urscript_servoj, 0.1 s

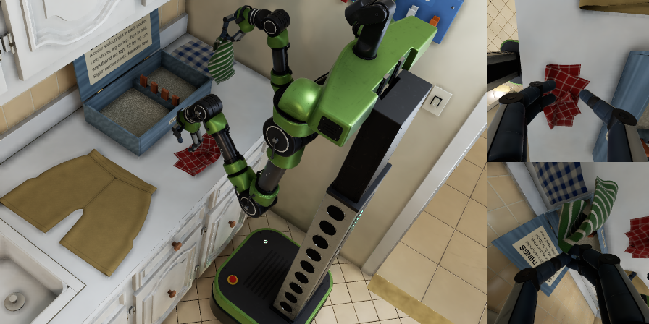R joints -7 22 139 -8 -88 -160, 584 -158 368, 56 18 -81, -82 25 -52, 0, tips 0 -3 142, 12 6 145, -12 2 143. L joints -9 0 132 -8 -94 -171, 459 179 134, -2 0 -100, 100 7 -2, 35, tips 0 26 146, 12 -26 147, -12 -26 147. Torso joints 667. Base. Camera -259 1169 1539, 28 -58 -77, -79 -59 15
servoj([-0.1226, 0.3894, 2.4321, -0.1388, -1.5434, -2.7871]) # right
rq_move(255) # right
set_thumb([0.000, -0.003, 0.142]) # right
set_index([0.012, 0.006, 0.145]) # right
set_middle([-0.012, 0.002, 0.143]) # right
servoj([-0.1486, -0.0032, 2.3113, -0.1356, -1.6399, -2.9841]) # left
rq_move(184) # left
set_thumb([0.000, 0.026, 0.146]) # left
set_index([0.012, -0.026, 0.147]) # left
set_middle([-0.012, -0.026, 0.147]) # left
set_torso([0.667])
set_base([0.000, 0.000, 0.0000])

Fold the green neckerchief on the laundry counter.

servoj([-0.0907, 0.3654, 2.4534, 0.0072, -1.4497, -2.7010]) # right
set_thumb([0.000, 0.009, 0.135]) # right
set_index([0.012, -0.006, 0.140]) # right
set_middle([-0.012, -0.005, 0.139]) # right
rq_move(185) # left
set_middle([-0.012, -0.025, 0.147]) # left
